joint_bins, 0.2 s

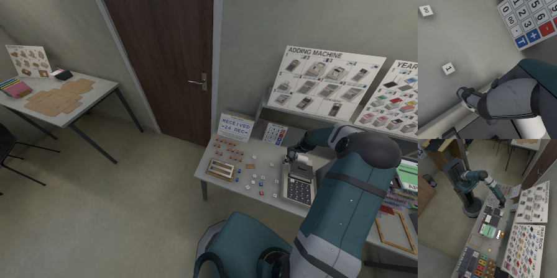R joints -8 51 88 35 -29, 593 69 97, -40 -35 -85, 70 49 -52, 0, tips 53 47 116, 21 47 121, 6 38 105. Torso joints 708. Base. Camera -2 218 851, 46 36 -81, 62 -79 0

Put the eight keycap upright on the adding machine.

138 118 148 114 175 0 128 128 128 128 128 128 128 128 128 128 128 128 128
